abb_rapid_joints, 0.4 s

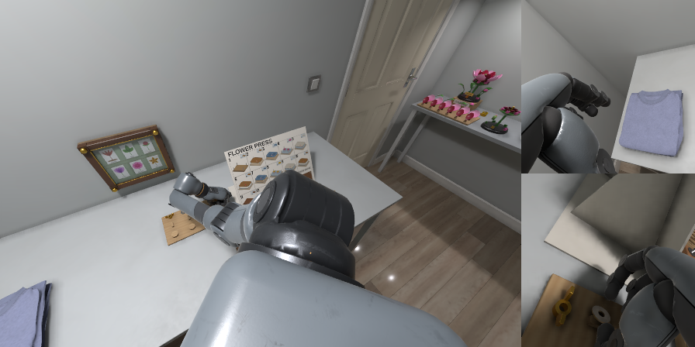R joints 27 17 17 40 -21 -94 129, 448 -536 22, -1 0 -100, -80 -60 1, 14, tips 17 25 107, 26 68 109, 6 44 75, -13 40 67. L joints 67 74 -29 132 78 -101 68, 497 161 578, 0 0 -100, -100 0 0, 96, tips 17 13 122, 29 -106 123, 6 -107 125, -18 -107 121. Torso joints 814. Base. Head -70 45. Camera 78 -77 772, 25 -67 -70, -94 -35 0
T_ROB_R: MoveAbsJ [27.0,17.1,16.8,39.7,-20.6,-93.8,128.9], vmax, fine, tool0;
T_ROB_R: g_MoveTo 14.1;
T_ROB_R: Set_thumb [17.2,25.2,107.5];
T_ROB_R: Set_index [25.9,67.6,108.5];
T_ROB_R: Set_middle [5.6,43.9,75.4];
T_ROB_R: Set_ring [-13.1,40.1,67.3];
T_ROB_L: MoveAbsJ [67.4,73.6,-29.0,131.9,78.4,-100.8,67.5], vmax, fine, tool0;
T_ROB_L: g_MoveTo 96.0;
T_ROB_L: Set_thumb [16.9,12.7,121.9];
T_ROB_L: Set_index [29.1,-106.0,123.5];
T_ROB_L: Set_middle [5.6,-106.9,124.6];
T_ROB_L: Set_ring [-18.0,-107.0,121.0];
Set_torso [813.9];
Set_base [0.0,0.0,0.0];
Set_head [-69.7,44.6];

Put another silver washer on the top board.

T_ROB_R: MoveAbsJ [29.0,17.7,16.0,33.9,-19.9,-90.3,130.8], vmax, fine, tool0;
T_ROB_R: g_MoveTo 17.6;
T_ROB_R: Set_thumb [17.2,22.7,107.5];
T_ROB_R: Set_index [25.6,69.9,108.5];
T_ROB_R: Set_middle [5.6,43.9,75.5];
T_ROB_R: Set_ring [-13.1,39.4,66.7];
Set_head [-69.6,44.5];
